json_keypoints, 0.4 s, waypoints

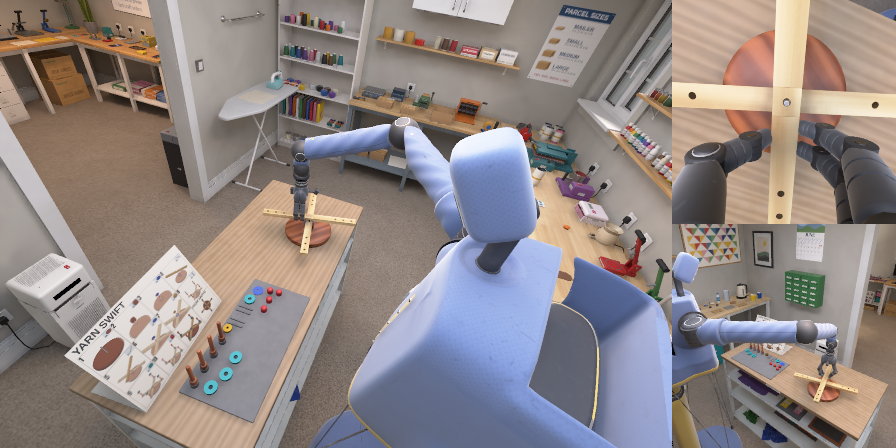R 859 -435 114, -4 -1 -100, -57 82 2, 27, tips 0 -25 175, 15 25 177, -15 25 177. Base. Camera 89 475 1093, 40 -65 -65, -78 -61 13
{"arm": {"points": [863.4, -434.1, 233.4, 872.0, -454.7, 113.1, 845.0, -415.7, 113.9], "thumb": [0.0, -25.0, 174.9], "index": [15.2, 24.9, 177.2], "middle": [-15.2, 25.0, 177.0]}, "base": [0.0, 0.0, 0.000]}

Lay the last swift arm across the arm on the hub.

{"arm": {"points": [862.9, -433.6, 225.5, 867.1, -448.2, 105.3, 848.6, -421.5, 105.8], "thumb": [0.0, 2.5, 163.0], "index": [15.2, 1.2, 168.3], "middle": [-15.2, 2.3, 168.3]}}
